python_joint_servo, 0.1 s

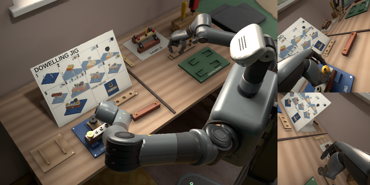R joints -26 63 21 135 55 -67 23, 442 -402 123, 0 0 -100, 100 5 0, 14, tips 17 25 123, 25 67 125, 6 44 75, -13 40 67. L joints 106 70 -125 123 72 -14 28, 528 99 88, 1 0 -100, -56 83 0, 13, tips 17 -27 123, 25 -69 125, 6 -45 64, -14 -43 56. Torso joints 656. Base. Camera 54 770 1226, 29 -58 -76, -89 -46 1
right.servo_j([-0.459, 1.093, 0.364, 2.362, 0.963, -1.175, 0.401])
right.gripper.move(0.014)
right.move_thumb(0.017, 0.025, 0.123)
right.move_index(0.025, 0.067, 0.125)
right.move_middle(0.006, 0.044, 0.075)
right.move_ring(-0.013, 0.040, 0.067)
left.servo_j([1.846, 1.215, -2.189, 2.147, 1.257, -0.243, 0.481])
left.gripper.move(0.013)
left.move_thumb(0.017, -0.027, 0.123)
left.move_index(0.025, -0.069, 0.125)
left.move_middle(0.006, -0.045, 0.064)
left.move_ring(-0.014, -0.043, 0.056)
torso.move(0.656)
base.move(0.000, 0.000, 0.000)

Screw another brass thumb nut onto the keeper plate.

right.servo_j([-0.461, 1.092, 0.365, 2.367, 0.961, -1.176, 0.404])
right.move_index(0.026, 0.067, 0.125)
right.move_middle(0.006, 0.044, 0.074)
right.move_ring(-0.013, 0.040, 0.066)
left.servo_j([1.789, 1.295, -2.151, 2.218, 1.140, -0.287, 0.540])
left.gripper.move(0.015)
left.move_thumb(0.017, -0.023, 0.123)
left.move_index(0.025, -0.067, 0.124)
left.move_ring(-0.014, -0.041, 0.056)
